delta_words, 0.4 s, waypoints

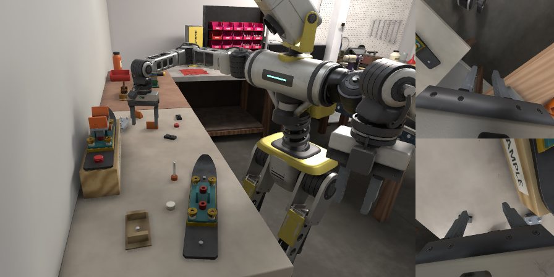R -232 418 1029, 0 100 0, -100 0 0, 76. L 265 298 402, 0 100 1, 75 0 -66, 34. Base. Camera 514, 1 42 91, 100 -3 0

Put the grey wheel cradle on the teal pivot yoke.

R left 97 down 3 away 112 cw 2 L right 0 B500500500
